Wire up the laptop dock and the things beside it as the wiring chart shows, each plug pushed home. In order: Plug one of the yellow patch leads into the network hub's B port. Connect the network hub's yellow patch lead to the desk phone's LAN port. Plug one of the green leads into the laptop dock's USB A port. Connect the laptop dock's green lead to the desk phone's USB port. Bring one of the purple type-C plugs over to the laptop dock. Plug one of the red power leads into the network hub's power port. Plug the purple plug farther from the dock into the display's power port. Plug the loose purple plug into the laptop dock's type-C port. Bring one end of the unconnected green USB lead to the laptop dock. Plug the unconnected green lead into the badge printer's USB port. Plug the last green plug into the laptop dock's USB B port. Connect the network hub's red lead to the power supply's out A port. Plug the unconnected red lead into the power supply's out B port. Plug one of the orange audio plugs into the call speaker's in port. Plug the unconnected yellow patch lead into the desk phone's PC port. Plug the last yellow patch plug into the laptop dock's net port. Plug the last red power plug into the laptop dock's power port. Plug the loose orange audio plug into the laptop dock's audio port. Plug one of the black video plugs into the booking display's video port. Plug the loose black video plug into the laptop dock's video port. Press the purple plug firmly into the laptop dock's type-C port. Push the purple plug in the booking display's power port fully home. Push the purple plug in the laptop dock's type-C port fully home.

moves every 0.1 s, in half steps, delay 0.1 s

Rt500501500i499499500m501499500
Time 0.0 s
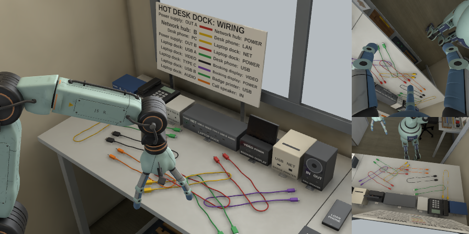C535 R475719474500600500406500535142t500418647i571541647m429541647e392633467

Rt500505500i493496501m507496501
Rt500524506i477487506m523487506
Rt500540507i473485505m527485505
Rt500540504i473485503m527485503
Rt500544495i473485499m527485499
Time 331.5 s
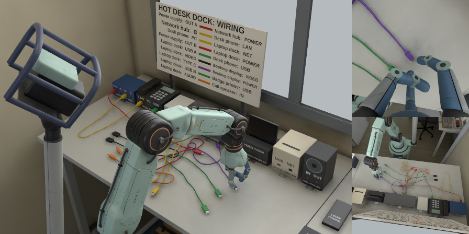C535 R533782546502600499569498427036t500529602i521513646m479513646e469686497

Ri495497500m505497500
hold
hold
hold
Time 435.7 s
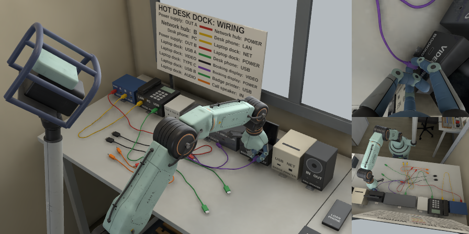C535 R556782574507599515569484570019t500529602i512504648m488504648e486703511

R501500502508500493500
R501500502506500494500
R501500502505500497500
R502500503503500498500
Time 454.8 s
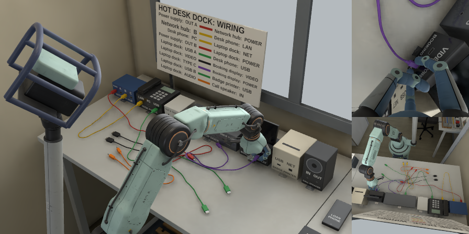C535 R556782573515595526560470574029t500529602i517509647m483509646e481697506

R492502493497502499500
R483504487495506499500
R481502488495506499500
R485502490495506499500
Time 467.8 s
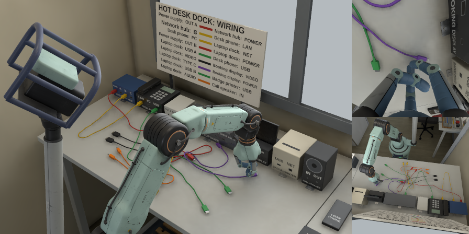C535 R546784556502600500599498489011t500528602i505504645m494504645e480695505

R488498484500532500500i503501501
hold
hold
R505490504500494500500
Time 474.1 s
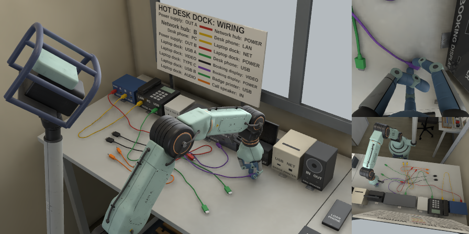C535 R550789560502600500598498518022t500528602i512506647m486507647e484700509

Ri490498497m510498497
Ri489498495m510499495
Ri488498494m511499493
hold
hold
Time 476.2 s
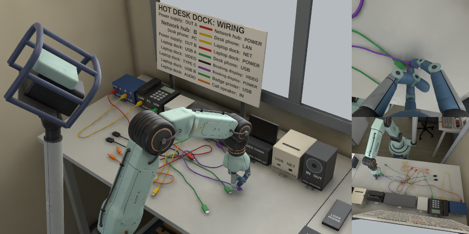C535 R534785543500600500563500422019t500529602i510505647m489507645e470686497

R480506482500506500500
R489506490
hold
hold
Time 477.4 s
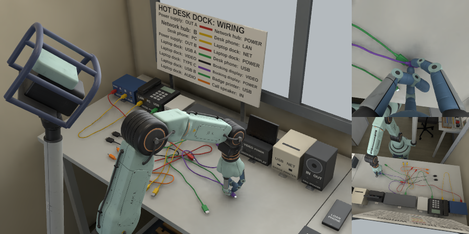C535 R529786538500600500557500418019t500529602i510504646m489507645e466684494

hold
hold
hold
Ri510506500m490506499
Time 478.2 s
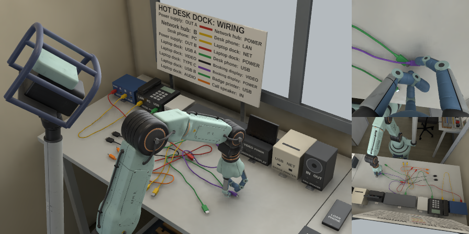C535 R529786538500600500557500418033t500529602i519510645m480513642e467684494

Ri497499502m504497504
hold
hold
hold
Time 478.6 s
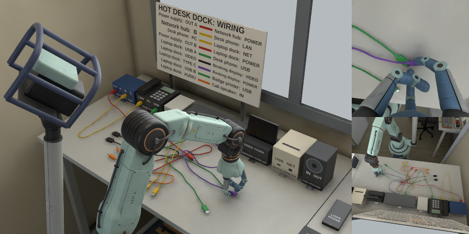C535 R529786538500600500557500418030t500529602i517510647m482510647e467684494

hold
R500498500498492504500
R501498502496484505500
R501498502494480506500
R499500503494480506500
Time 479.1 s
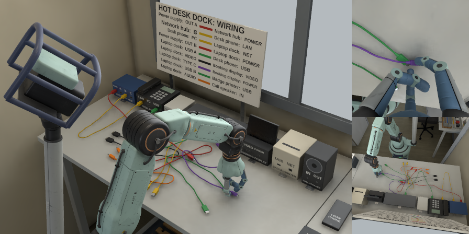C535 R529786539498600498561500421029t500528602i517509647m483510647e467684495

R501500502494480506500
R501500502494480506500
R502502503492476507500
R500506504492470509500
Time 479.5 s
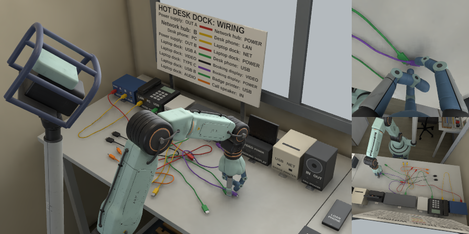C535 R529786539494600493573499432029t500529602i517509647m483510647e470686497

R501508502492478507500
R500508500497490502500
R500504500
R500502500
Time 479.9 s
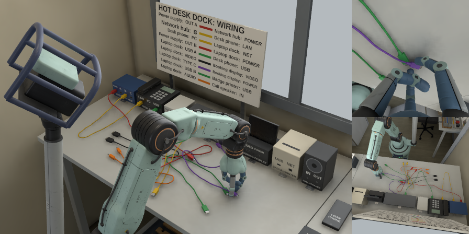C535 R529787539491599487583500444029t500528602i517509647m483510647e472688499

hold
hold
hold
hold
R499502498503494501500
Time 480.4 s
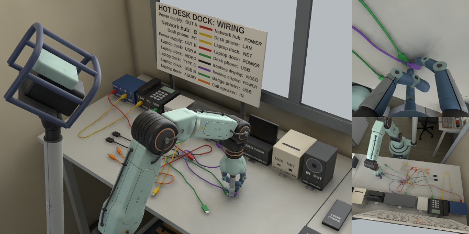C535 R529788539492599487583500444029t500528602i517509647m483510647e472688500

R498504497504490500500
R498502497504494500500
R500502500
hold
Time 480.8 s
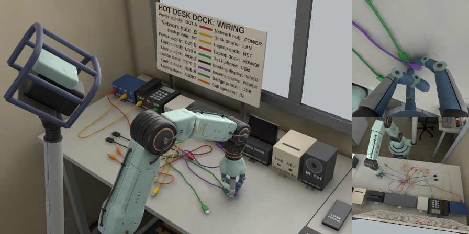C535 R529788539492599490585502448029t500529602i517509647m483510647e472688499

hold
hold
Ri492496500m508495500
hold
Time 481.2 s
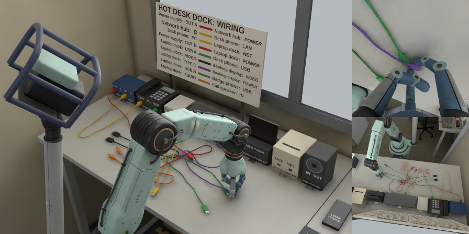C535 R529788539492599490585502448028t500528602i517509647m483510647e472688499

hold
Ri491496498m509496498
Ri488495497m513495496
Ri485494495m517495494
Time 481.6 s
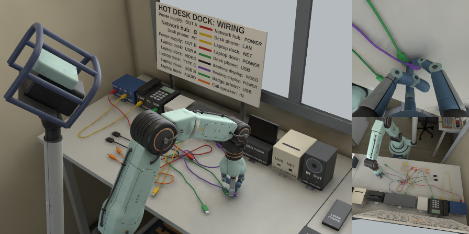C535 R529788539492599490585501448021t500529602i512505648m487505648e472688499

Ri483495493m520495491
Ri481497490m523497488
Ri479499489m523499488
hold
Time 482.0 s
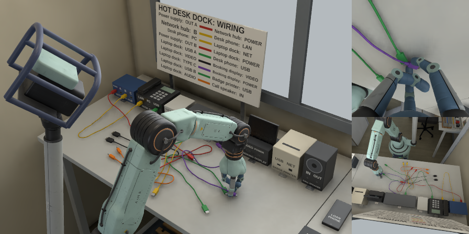C535 R529788539492599490585501448019t500528602i511503648m488504649e472688499

hold
hold
R500496500
R500488500
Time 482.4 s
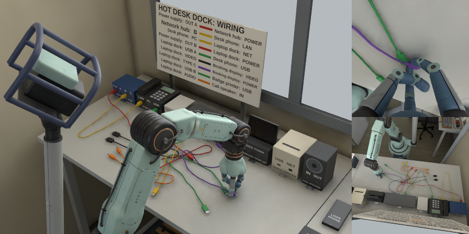C535 R529788539492599490585502448019t500528602i511504648m488504648e472688499

R505478504
R511470510
R521470520501492497500
R530476531502480496500
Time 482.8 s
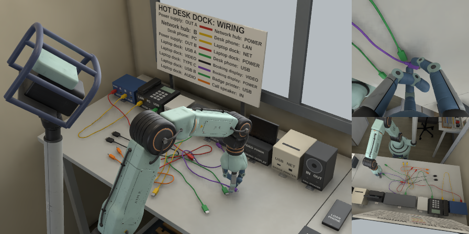C535 R531783540492599490586501448019t500529602i512504648m488504648e471687498

R530484536506466494500
R529492534509454492500
R526496529510448494500
R523498528512446493500
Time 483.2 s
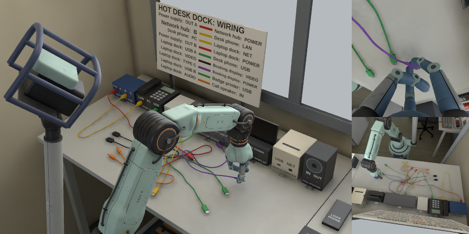C535 R538780548499600494597499475019t500528602i512504648m488505648e473689501

R523498528513446495500
R521498527513444495500
R521500527514444496500
R521502527513444499500
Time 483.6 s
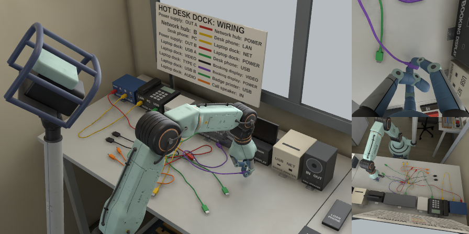C535 R543779554504600504598496517019t500528602i512504648m488505648e475690501

R522502529514444501500
R524502533514446501500
R523504535513450502500
R524506537511456503500
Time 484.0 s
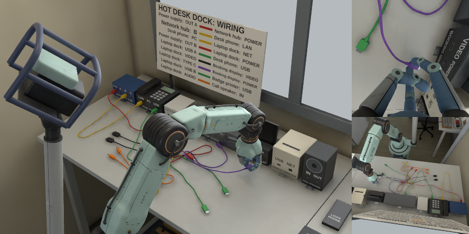C535 R548780561499599515583493555019t500529602i512504648m488504648e479694503

R523506535506472503500
R518504531503488501500
R511504523
R506502515
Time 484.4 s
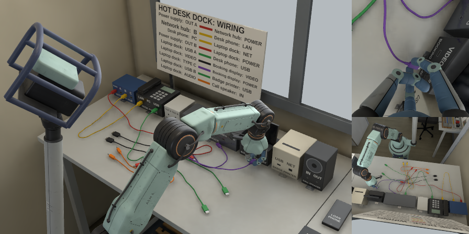C535 R552781569494598518572491569019t500528602i512504648m488504648e486701507

hold
hold
hold
R505500504500500496500
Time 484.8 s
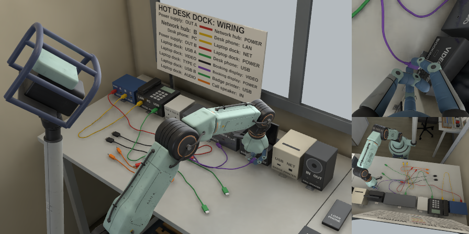C535 R553781570494598519572491568019t500529602i512504648m488504648e487702509

R508500509499498491500
R509502511498498489500
R508502509498498489500
hold
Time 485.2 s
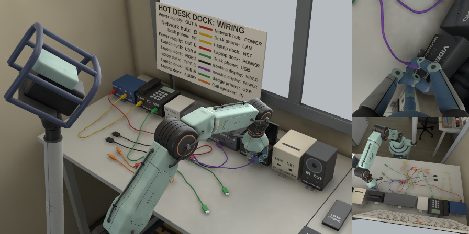C535 R554781572500598518571487569019t500528602i512504648m488504648e487702509

R501500502
hold
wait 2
R503498501
R504498502
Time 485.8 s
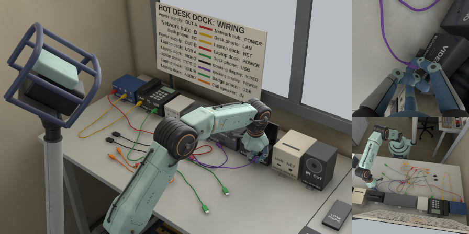C535 R555781572502598518570486570019t500529602i512504648m488504648e486702510

R505500504
R505502504
R502500503
R502500503
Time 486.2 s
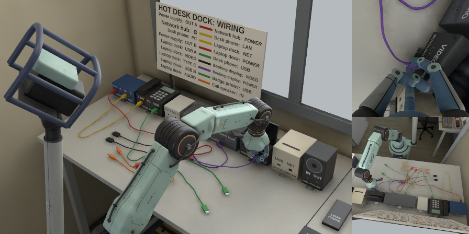C535 R556781573502598518570486570019t500528602i512504648m488504648e487703510

R502500503
hold
hold
hold
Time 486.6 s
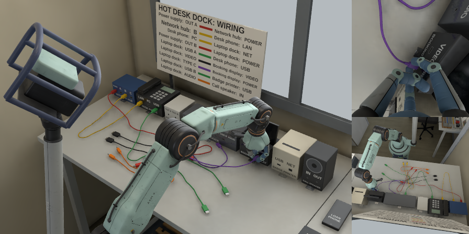C535 R556781573502598518570486570019t500528602i511503648m488504648e487704510

R501500502502500496500
R501500502508500493500
R501500502509500492500
R503500501509500492500
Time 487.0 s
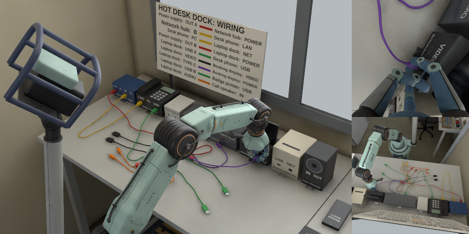C535 R556781573504598520570483569019t500529602i511503648m488503648e486702509

hold
hold
hold
hold
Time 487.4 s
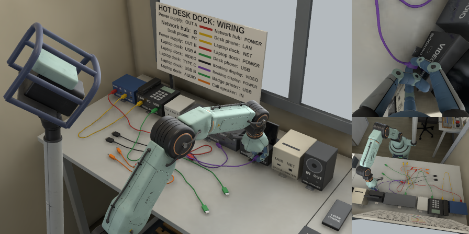C535 R556781573507597524570478568019t500528602i511503648m488503648e484700508

hold
R504502502501498497500
R504502502501494497500
R504500502502492499500
R505500501502494499500
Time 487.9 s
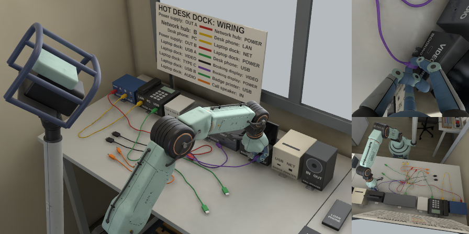C535 R556781573508597524568477570019t500529602i512502648m488502648e484700508

R504500502502500499500
R502502503503506498500
R500502504503508498500
R500500504502510499500
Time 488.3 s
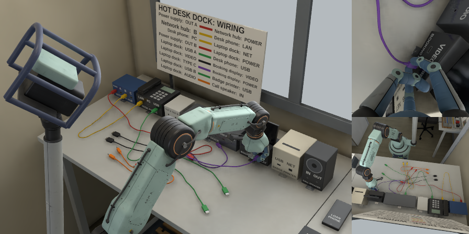C535 R556781574508596525567476570018t500528602i512502647m488502648e484699507

R501500506501510497500
R501500506501508497500
R502500503502502499500
R505500501502494499500
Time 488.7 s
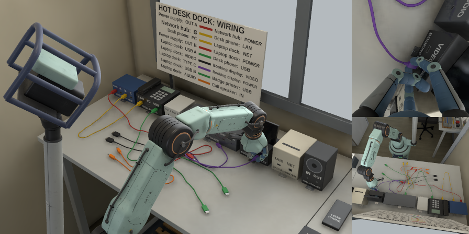C535 R556781574511596525572475565018t500529602i511502647m488501647e483699507

R505500501502492499500
R505500501500494500500
hold
R504500502
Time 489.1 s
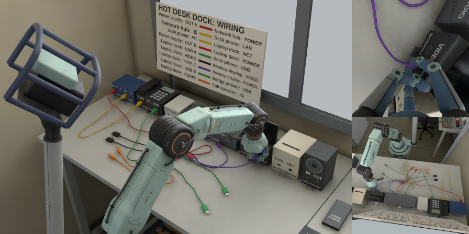C535 R556781574509596526569475568018t500529602i512501647m488501647e484699507

hold
hold
hold
R504500502502498499500
R505500501502494499500
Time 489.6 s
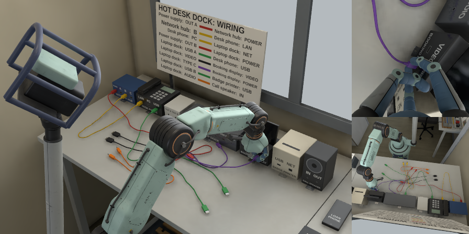C535 R556781574509596526569475568018t500528602i512501647m488501647e484699507

R505500501501492497500
R505500501501492497500
R505500504502500499500
R503500505502508499500
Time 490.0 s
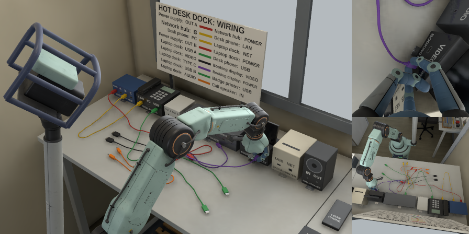C535 R557781574509596527565474572018t500529602i512501647m489501647e484699507

R501500506502510499500
R501500506502510499500
R501500506503510498500
R501500506503508498500
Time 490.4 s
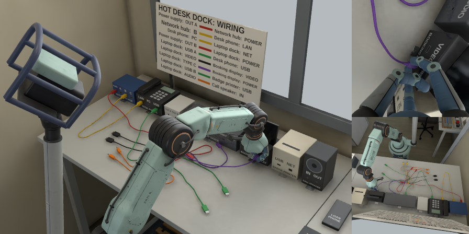C535 R556781574511596527569473567018t500528602i512501647m489501647e483698507

R503500505501502497500
R506502503499494498500
R508500502500490500500
R507500500502492499500
